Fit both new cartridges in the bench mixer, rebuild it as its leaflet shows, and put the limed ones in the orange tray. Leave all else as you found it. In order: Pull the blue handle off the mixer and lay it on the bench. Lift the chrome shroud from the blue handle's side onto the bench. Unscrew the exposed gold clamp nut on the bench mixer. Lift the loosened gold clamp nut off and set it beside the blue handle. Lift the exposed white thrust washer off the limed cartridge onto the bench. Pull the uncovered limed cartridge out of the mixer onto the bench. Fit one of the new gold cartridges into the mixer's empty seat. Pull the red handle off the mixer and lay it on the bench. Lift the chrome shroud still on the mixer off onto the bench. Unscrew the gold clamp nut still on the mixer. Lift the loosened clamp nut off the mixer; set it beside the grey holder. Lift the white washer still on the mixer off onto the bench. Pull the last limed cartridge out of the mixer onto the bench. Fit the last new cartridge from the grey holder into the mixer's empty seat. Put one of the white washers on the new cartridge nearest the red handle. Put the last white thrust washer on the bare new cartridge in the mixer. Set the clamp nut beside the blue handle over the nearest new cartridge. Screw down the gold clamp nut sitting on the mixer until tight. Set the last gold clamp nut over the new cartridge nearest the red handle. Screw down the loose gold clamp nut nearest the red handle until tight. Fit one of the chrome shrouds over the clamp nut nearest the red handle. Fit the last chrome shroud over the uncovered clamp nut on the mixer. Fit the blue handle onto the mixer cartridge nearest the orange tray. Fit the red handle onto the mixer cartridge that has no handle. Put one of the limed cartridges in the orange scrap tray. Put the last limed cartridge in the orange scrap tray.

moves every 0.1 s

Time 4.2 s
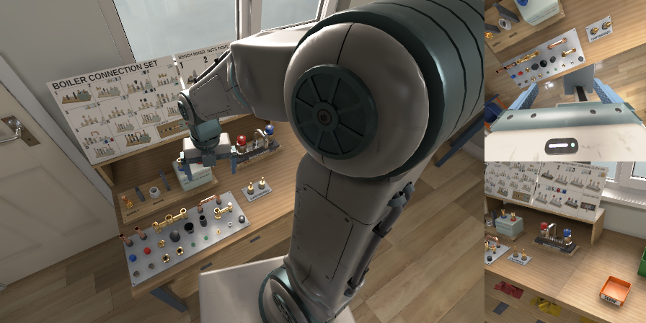C550 R477623343501600500598499519110e520518282 E489550

hold
B500500497
B500500490
B500500480
B500500468
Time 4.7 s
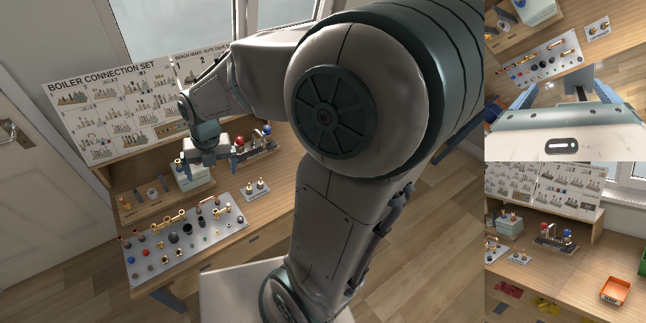C550 R477623343501600500598499519110e520518282 E489550

R501500501 B500500458
B500500449
B500500441
B500500434
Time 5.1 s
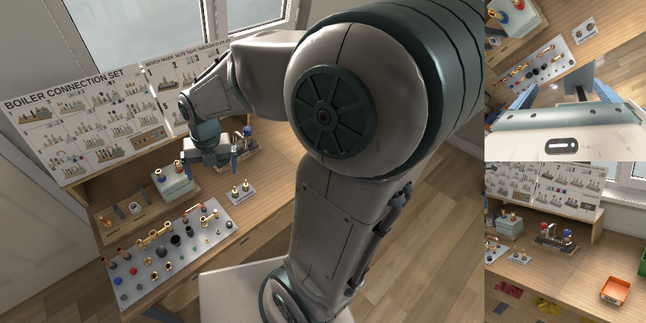C550 R477623343501600500598499519110e520518282 E489550

R501500500 B500500428
B500500423
B500500418
B500500415
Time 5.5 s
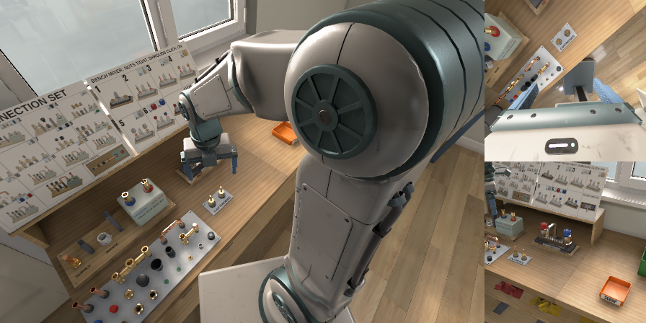C550 R477623343501600500598499519110e520518282 E489550

B500500413
B500500413
B500500414
B500500417
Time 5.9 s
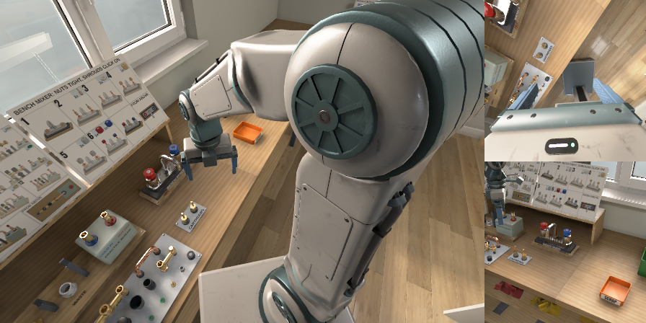C550 R477623343501600500598499519110e520518282 E489550

B500500421
B500500426
B500500432
B500500439
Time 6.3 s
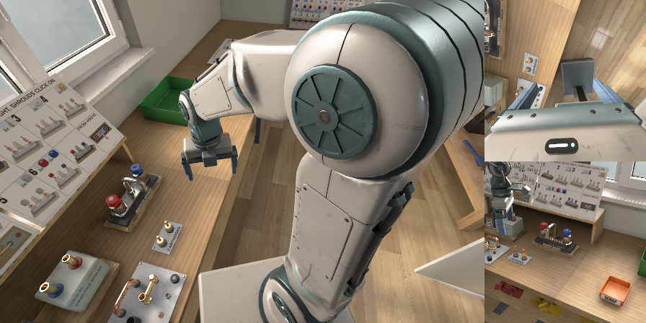C550 R477623343501600500598499519110e520518282 E489550

B500500447
B500500456
B500500466
R499500499 B500500477
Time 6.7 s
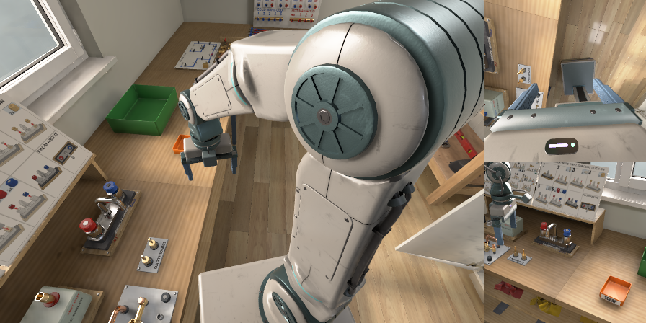C550 R477623343501600500598499519110e520518282 E489550

B500500487
B503500496
B514500500
B530500501
